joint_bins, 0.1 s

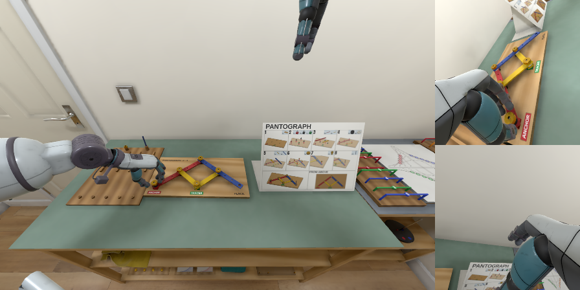R joints 137 29 -73 101 77 -105 74, 689 -14 528, 0 0 -100, 99 -11 0, 119, tips 21 -14 152, 30 130 154, 6 130 155. L joints 124 104 -115 132 77 -41 -1, 469 420 63, 1 1 -100, -86 51 -1, 28, tips 22 -34 153, 34 -83 154, 9 -83 154. Torso joints 453. Base. Camera 210 30 571, 72 27 -63, 35 -94 0

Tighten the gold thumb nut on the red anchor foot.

128 128 128 128 128 128 128 255 128 128 128 128 128 128 128 128 128 128 128 128 128 128 128 128 45 128 128 128 128 128 128 128 128 128 128 128 128 128
